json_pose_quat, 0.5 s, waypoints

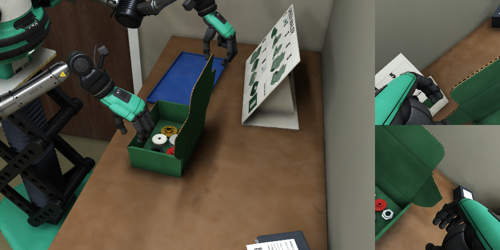R 510 -198 1002, -2 1 -100, 99 16 -2, 34, tips 15 23 124, 21 71 125, 4 72 125, -12 73 121, -27 75 109. L 632 145 1042, -12 -10 -99, -99 2 12, 35, tips 15 -22 125, 23 -72 125, 7 -72 125, -10 -40 66, -21 -39 60. Base. Camera 880 -891 1656, -24 73 -64, 95 31 0
{"right": {"position": [0.510, -0.198, 1.002], "rotation": [0.013, -0.649, -0.761, 0.002], "gripper": 0.034, "thumb": [0.015, 0.023, 0.124], "index": [0.021, 0.071, 0.125], "middle": [0.004, 0.072, 0.125], "ring": [-0.012, 0.073, 0.121], "little": [-0.027, 0.075, 0.109]}, "left": {"position": [0.632, 0.145, 1.042], "rotation": [0.079, 0.699, -0.711, -0.005], "gripper": 0.035, "thumb": [0.015, -0.022, 0.125], "index": [0.023, -0.072, 0.125], "middle": [0.007, -0.072, 0.125], "ring": [-0.010, -0.040, 0.066], "little": [-0.021, -0.039, 0.060]}, "base": [0.000, 0.000, 0.000]}

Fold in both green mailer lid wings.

{"right": {"position": [0.624, -0.144, 1.037], "rotation": [0.069, -0.763, -0.642, 0.001], "gripper": 0.036, "thumb": [0.015, 0.022, 0.125], "index": [0.021, 0.072, 0.125], "ring": [-0.013, 0.073, 0.121], "little": [-0.027, 0.075, 0.110]}, "left": {"position": [0.632, 0.146, 1.042], "rotation": [0.075, 0.699, -0.711, -0.002], "gripper": 0.036, "thumb": [0.015, -0.021, 0.125], "ring": [-0.010, -0.041, 0.065]}}
